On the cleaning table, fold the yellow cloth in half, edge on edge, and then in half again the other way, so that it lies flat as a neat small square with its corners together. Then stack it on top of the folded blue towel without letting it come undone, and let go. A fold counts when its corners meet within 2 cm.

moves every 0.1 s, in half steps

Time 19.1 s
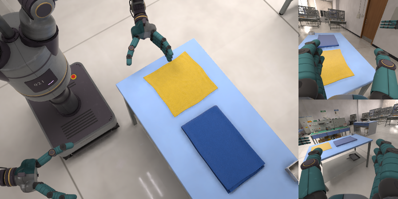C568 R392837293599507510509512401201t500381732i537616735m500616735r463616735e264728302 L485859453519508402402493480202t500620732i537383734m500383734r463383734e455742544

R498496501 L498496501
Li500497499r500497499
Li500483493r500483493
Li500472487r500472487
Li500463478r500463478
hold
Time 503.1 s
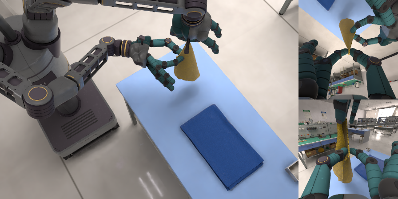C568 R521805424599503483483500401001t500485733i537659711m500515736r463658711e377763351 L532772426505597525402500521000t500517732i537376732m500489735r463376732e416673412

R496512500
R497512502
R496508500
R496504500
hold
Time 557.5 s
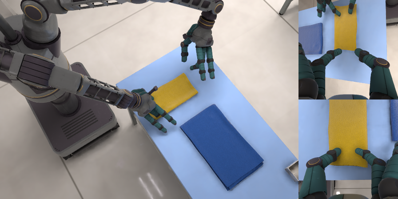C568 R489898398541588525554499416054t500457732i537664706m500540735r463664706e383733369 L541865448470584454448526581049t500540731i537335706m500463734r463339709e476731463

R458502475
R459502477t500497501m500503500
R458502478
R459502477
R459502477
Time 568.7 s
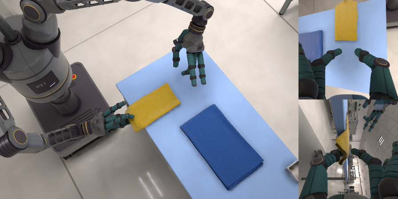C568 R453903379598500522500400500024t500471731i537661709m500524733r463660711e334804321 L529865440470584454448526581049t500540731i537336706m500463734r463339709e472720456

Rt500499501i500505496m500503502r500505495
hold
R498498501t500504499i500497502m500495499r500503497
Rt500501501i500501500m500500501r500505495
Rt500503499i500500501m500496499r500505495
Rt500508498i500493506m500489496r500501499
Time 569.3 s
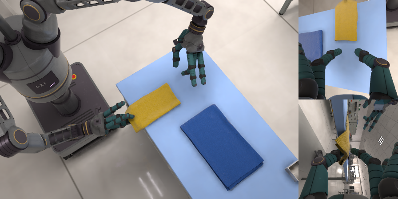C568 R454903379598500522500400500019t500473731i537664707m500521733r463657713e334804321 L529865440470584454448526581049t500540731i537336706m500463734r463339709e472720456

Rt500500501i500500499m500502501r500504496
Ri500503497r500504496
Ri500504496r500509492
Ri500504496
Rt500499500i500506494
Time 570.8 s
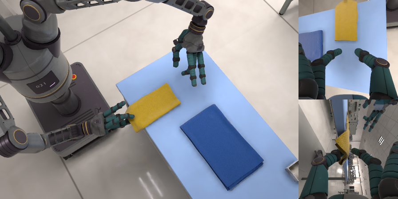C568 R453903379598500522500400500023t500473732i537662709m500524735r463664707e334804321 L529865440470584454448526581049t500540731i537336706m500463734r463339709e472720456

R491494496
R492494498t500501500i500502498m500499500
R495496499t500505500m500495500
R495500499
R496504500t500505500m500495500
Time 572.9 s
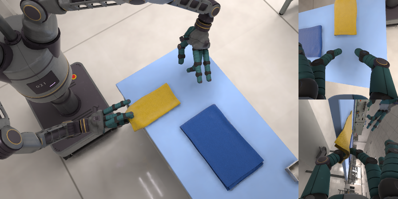C568 R452898378597515521514401509002t500483733i537641724m500513735r463639725e335789316 L538867446469584455448525582049t500540731i537336706m500463734r463339709e475729459

R501462502489498518500i500493504r500489506 L533502522
R501462502488498516500r500491505 L528502521
R501462502488500516500i500496502r500492504 L517500513
R499464503489500518500i500496502
R500466504489498518500i500496502 L498494501
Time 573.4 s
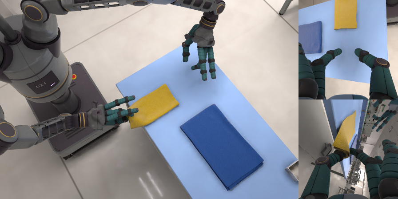C568 R453891378593531518528406518001t500483733i537635728m500513735r463627732e340766316 L543868449469584454448526581049t500540731i537336706m500463734r463339709e477736464

R502468503489498518500r500498501
R502468503489500518500i500496502
R502468503488500519500i500497501
R502468503488500519500i500497501r500499500
R502468503489500518500i500497501
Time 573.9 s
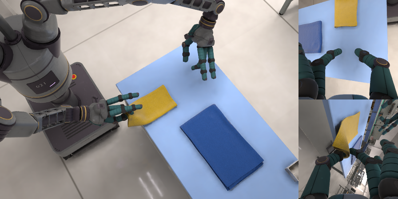C568 R453883379586550514545415528001t500483733i537629731m500513735r463624733e348742323 L543868450470584454448526581049t500540731i537336706m500463734r463339709e477736464

R502468503488500519500i500496501
R504468502488500519500i500496501
R503468505488500519500
R502470503488500519500
R504470502488500519500
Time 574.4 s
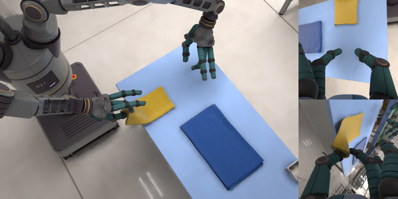C568 R454877379576564509557427537001t500483733i537624732m500513735r463624732e356720337 L543868449470584454448526581049t500540731i537336706m500463734r463339709e477735464

R505472504488500519500
R503472505486500520500
R503472505486502520500
R505472504486502520500
R506474506488500519500
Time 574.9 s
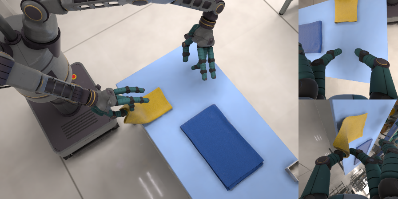C568 R455871380565576501568442544001t500483733i537624732m500513735r463624732e362701357 L543868450470584454448526581049t500540731i537336706m500463734r463339709e477735464

R507474505489502520500
R506474503487502521500
R509474508486502520500
R510480510486500520500
R518484511485502518500
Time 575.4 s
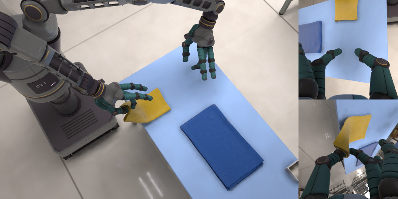C568 R457866381550586493577459549001t500483733i537624732m500512734r463624732e367688383 L543868450470584454448526581049t500540731i537336706m500463734r463339709e477735463

R522490515485502518500
R526494517486502520500
R529496518484502521500
R530496520483500519500
R530496520484500516500
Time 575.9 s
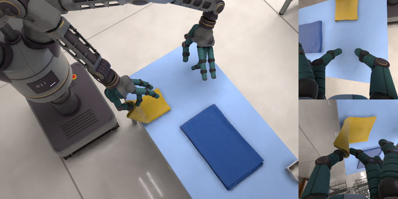C568 R464866386535592484582478553001t500482733i537624732m500512734r463624732e374690417 L543868450471584454448526581049t500540731i537336706m500463734r463339709e477735463

R529498518484502516500
R529498518485502518500
R526498517486500515500
R521498513488500511500
R511498507491500505500
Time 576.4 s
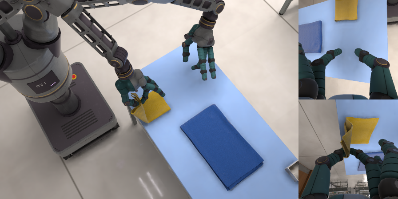C568 R470866390522594475584495553001t500482733i537624732m500512734r463624732e379702441 L543868450471584454448526581049t500540731i537336706m500463734r463339709e477735463

hold
hold
hold
hold
hold
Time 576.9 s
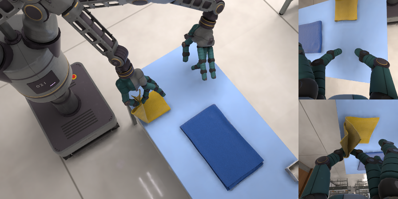C568 R471866390522594473584496554001t500482733i537624732m500512734r463624732e379703444 L543868450470584454448526581049t500540731i537336706m500463734r463339709e477735463

hold
hold
hold
hold
hold
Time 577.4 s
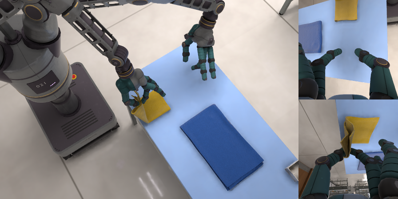C568 R471866390522594473584496554001t500482733i537624732m500512734r463624732e379703444 L543868450470584454448526581049t500540731i537336706m500463734r463339709e477735463

hold
hold
hold
hold
hold
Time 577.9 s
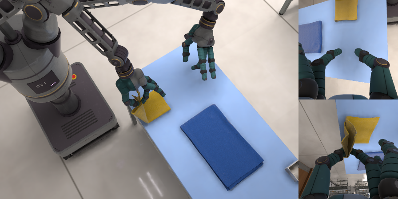C568 R471866390522594473584496554001t500482733i537624732m500512734r463624732e379703444 L543868450470584454448526581049t500540731i537336706m500463734r463339709e477735463

hold
hold
hold
hold
hold
hold
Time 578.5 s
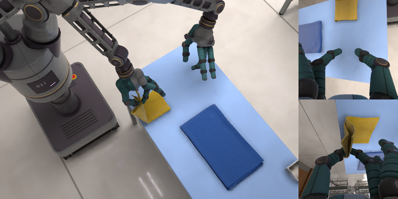C568 R471866390522594473584496554001t500482733i537624732m500512734r463624732e379703444 L543868450470584454448526581049t500540731i537336706m500463734r463339709e477735463

Re505508493
Re505504481
Re506500474
Re506498471
Re507500473
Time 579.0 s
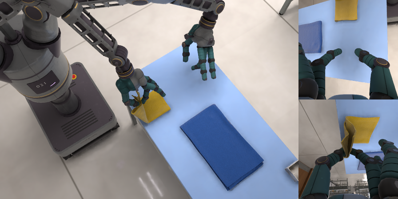C568 R471866390522594473584496554001t500482733i537624732m500512734r463624732e379702439 L543867449470584454448526581049t500540731i537336706m500463734r463339709e477735463

R506500506499500503500e511514480
R517506513498500504500e516530496
R525510520497500506500e520544511
R531512522495500507500
R531512522496498505500
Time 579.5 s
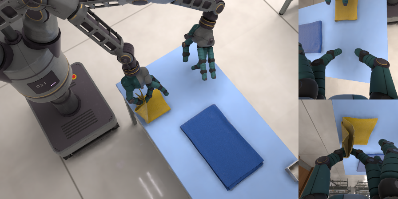C568 R476868393517594471584501553001t500482733i537624732m500512734r463624732e383708439 L543868449471584454448526581049t500540731i537336706m500463734r463339709e477735463

R531514522496498505500
R528516521496500505500
R527520519495500503500
R526524517495498503500
R524524518495498503500e524558489
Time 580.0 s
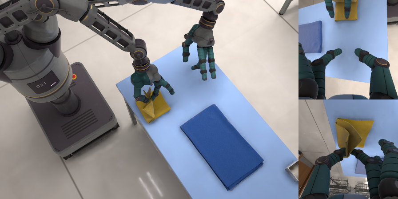C568 R484875398511594467584509553001t500482733i537624732m500512734r463624732e388722443 L543868449471584454448526581049t500540731i537336706m500463734r463339709e477735463

R523526517497498502500e524556477
R521528513497500502500e522560478
R519528512498500504500
R517522513498498501500
R508514507500498500500e513540486
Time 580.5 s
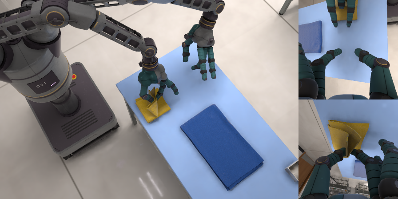C568 R490883402506593463583515553001t500482733i537624732m500512734r463624732e393736439 L543868449471584454448526581049t500540731i537336706m500463734r463339709e477735463

Re508520486
hold
hold
hold
hold
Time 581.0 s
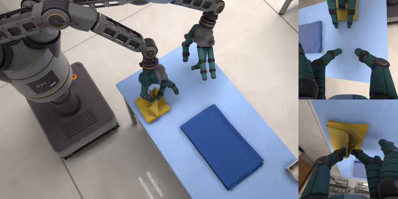C568 R491884403506593464583515553001t500482733i537624732m500512734r463624732e393737438 L543868449470584454448526581049t500540731i537336706m500463734r463339709e477735463

hold
hold
R501502502
R503510505
R504516507498500501500
R505516504e509542488
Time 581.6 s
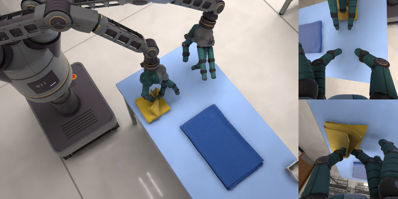C568 R492887404506593463583516553001t500482733i537624732m500512734r463624732e394740438 L543868449470584454448526581049t500540731i537336706m500463734r463339709e477735463

R505514504e508536482
R505514504e505534485
R504514507e507538492
R504512507
R504512507
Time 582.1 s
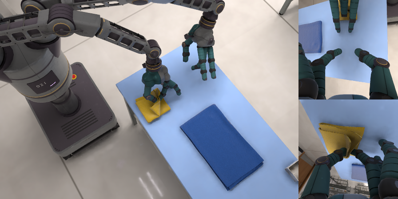C568 R494891405506593463583516553001t500482733i537624732m500512734r463624732e395746436 L543867449470584454448526581049t500540731i537336706m500463734r463339709e477735463

R500514504
R502506503
R498502501
hold
R496500500498500501500
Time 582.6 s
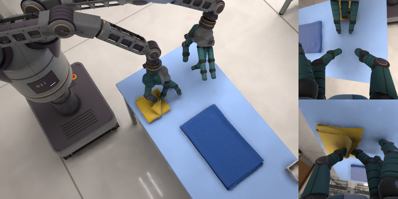C568 R495893406507593464583514554001t500482733i537624732m500512734r463624732e395748435 L543868449470584454448526581049t500540731i537336706m500463734r463339709e477735463

hold
hold
R496496505
R495496507498500501500
R496496509
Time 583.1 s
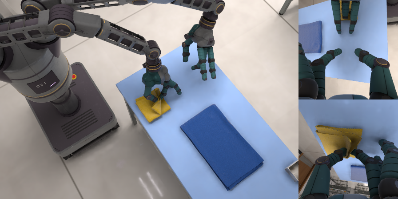C568 R495893406507593465583514553001t500482733i537624732m500512734r463624732e395747436 L543868450470584454448526581049t500540731i537336706m500463734r463339709e477735463

R496494509
R497494511e500520496
R499494510499500498500
Rt500513495i500499501m500484494r500499500
Rt500511495m500486495
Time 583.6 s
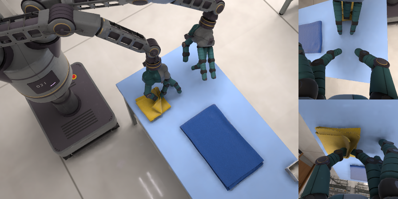C568 R495892408508593464584513553001t500482733i537624732m500512734r463623732e395747436 L543868449470584454448526581049t500540731i537336706m500463734r463339709e477735463

R496496500t500510496m500488496
Rm500489496
Rt500510496r500501500
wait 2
Le506514522
Le505508536
Ri500501500 L498496501e503506546
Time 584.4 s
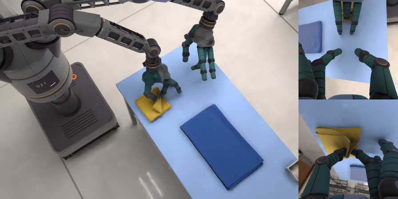C568 R495893408508593464584514553002t500482733i537623733m500512734r463624732e395747436 L543868449470584454448526581049t500540731i537336706m500463734r463339709e477734467

Le502508545
Le501508543
Le501510543
Le501512543
Le502516540
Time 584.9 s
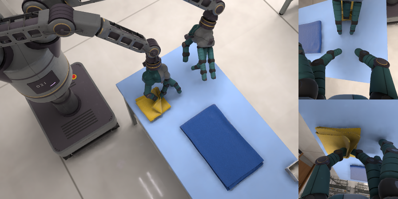C568 R495893408508593464584514553002t500482733i537625733m500512734r463624732e395747436 L543868449470584455448525582049t500540731i537336706m500463734r463339709e476732477

Le501516538
Le502520540
Le500520541
Le501522538
Le501524538
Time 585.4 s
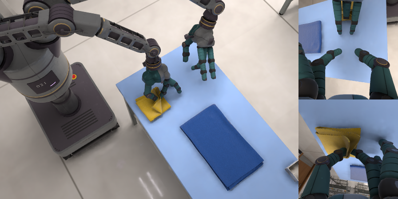C568 R495893408508593464584514553002t500482733i537625733m500512734r463624732e395747436 L543868450470584455448525582049t500540731i537336706m500463734r463339709e475732487

L500494496e504528528
L509496483e507536508
L518498467
L531502453
L541502439
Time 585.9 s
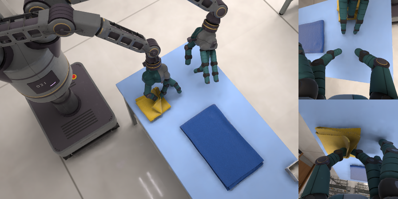C568 R495893408508593464584513553002t500482733i537625733m500512734r463624732e395747436 L547868445470584454448525581049t500540731i537336706m500463734r463339709e477738488

L546502432
L546504428500498500500
L539506423502494499500
L527510418504488500500
L509512414507482500500
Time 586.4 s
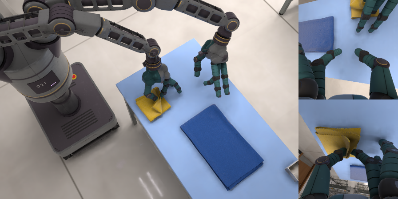C568 R495893408508593464583513553002t500482733i537625733m500512734r463624732e395747436 L560870424470584455444522580049t500540731i537336706m500462734r463339709e480758472

R496496500501500502500 L491516415511476503500
L475516420514470504500
L465514426514466504500
Rm500488496 L460512433514466504500
Rm500489496 L460512438515468505500
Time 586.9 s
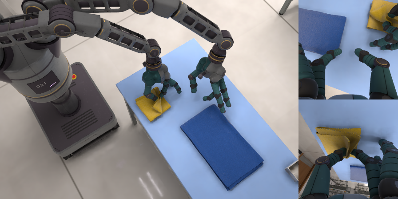C568 R495893408507593465583514553002t500482733i537625732m500512734r463624732e395747436 L555876403477588458423509563049t500540731i537336706m500462734r463339709e479745462

R498496501499500498500 L461512439515472505500
L468510447512476505500e495488475
L474506459508482502500e500500496
R497494502 L484502477505490501500e501512502
L489498488
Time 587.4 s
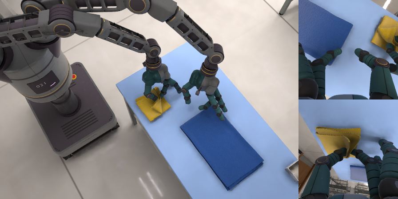C568 R495893409508593464584514553002t500482733i537625732m500512734r463624732e395747436 L548880390481591463411500546049t500540731i537336706m500462734r463339709e477739457

hold
L497494502497500499500
hold
L497496502
hold
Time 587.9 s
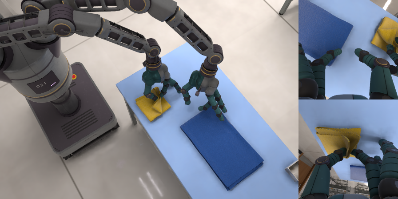C568 R495893409508593464584514553002t500482733i537625732m500512734r463624732e395747436 L547880390481591462411500546049t500540731i537336706m500462734r463339709e477738457

R497496499
hold
hold
R496496500 L505492513
L517488525
L532484539
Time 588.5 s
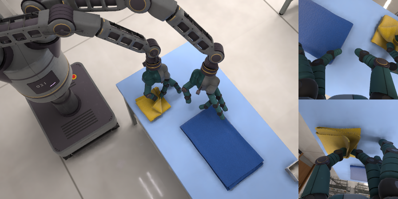C568 R495893408508593464583513553002t500482733i537625733m500512734r463624732e395747436 L549880392481591463411500546049t500540731i537336706m500462734r463339709e477739459

R496494500 L542482550
R488482495 L551480561
R481468490502500499500 L555480568
R474454487502500496500m500488496 L553478573
R470444485502500496500t500512495m500486495 L547480579498498501500
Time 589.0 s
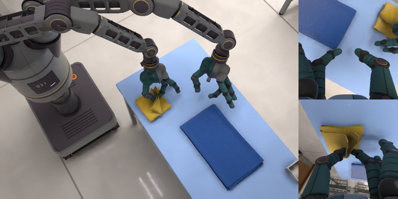C568 R492888406510593465584511554002t500482733i537625733m500512735r463624732e393737436 L563875409480591463411500546049t500540731i537336706m500462734r463339709e479751463

R468438484502500496500t500510496i500499500m500488496 L529484587492496502500
R470438485503500498500 L508492595489496504500
R474438487503502498500m500489496 L487496597484496504500
R478436490503502498500t500511495m500487495 L467498592482494505500
R483434491502502499500t500512495i500501499m500485494 L456500592482494508500
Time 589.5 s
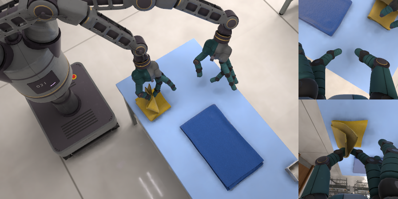C568 R486872403515594468584505554002t500482733i537623733m500512735r463624732e387715434 L565874433478585453410501544049t500540731i537336706m500462734r463339709e480758480

R490432494t500511495m500487495 L454498589482494508500
R497434499501502502500t500512495m500485494 L454502589483494510500
R505434504t500514494m500483493 L453502587483494510500
R508434507t500515494m500481492 L455502579483496510500
R513436511t500516493m500479491 L462500570484496509500
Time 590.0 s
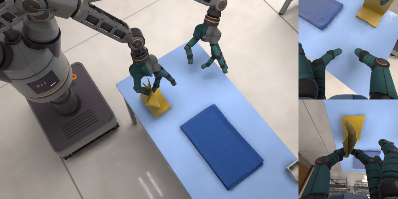C568 R486855403516594469584503554002t500482733i537624732m500512734r463624732e382704431 L554875455475575439408501539049t500540731i537336706m500462734r463339709e476758501

R516436512498500504500t500517493m500478491 L470500552488498507500
R516438512 L477500536491498505500
R520438514498502504500 L487498517
R521438516498502504500t500515494i500499501m500481492 L491496505
R521440520496500505500t500516493m500479491
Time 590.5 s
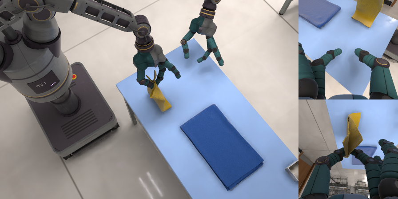C568 R491840406514594468584506554001t500482733i537624732m500512734r463624732e381702431 L550876464474569433407501537049t500540731i537336706m500462734r463339709e474762508

R522442522496500505500t500517493m500478491
R524442526496500505500
R520444528495500507500 L496496500
R512452537493500508500i500501500
R502462547490500510500
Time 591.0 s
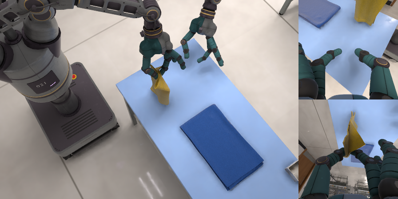C568 R497825413508593465583513554001t500482733i537623733m500511734r463624732e383707435 L550876464473570434407500537049t500540731i537336706m500462734r463339709e474762508

R490478559489500513500 L494494501
R480490562489500513500
R475498561489500513500
R474498559490500515500
R476500551492500514500
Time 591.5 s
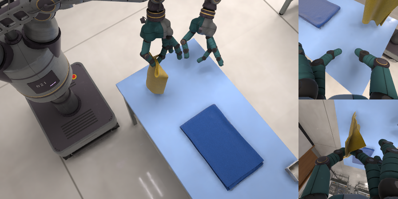C568 R494821428497591458581527552001t500482733i537625733m500511734r463624732e387721445 L550876464473570434407500537049t500540731i537336706m500462734r463339709e474761508

R479500540493500511500
R484500521 L496494498
R490500506
hold
hold
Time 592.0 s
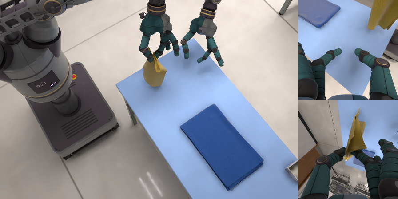C568 R491822434492588454579534551001t500482733i537625733m500511734r463624732e388729449 L550876464473570434407500538049t500540731i537336706m500462734r463339709e474762507

hold
hold
hold
R490498499 L495494499
hold
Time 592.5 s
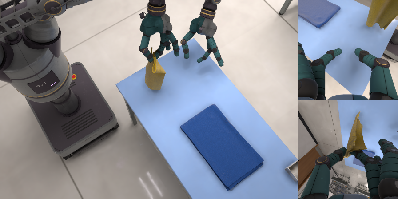C568 R491822435492589454579534551001t500482733i537625733m500511734r463624732e388728449 L550876464473570434407500538049t500540731i537336706m500462734r463339709e474762508

hold
hold
hold
hold
hold
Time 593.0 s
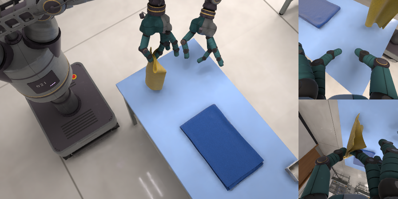C568 R490822435492589454579534551001t500482733i537625733m500511734r463624732e388728449 L550876463473570434407500538049t500540731i537336706m500462734r463339709e474762507

hold
hold
hold
hold
hold
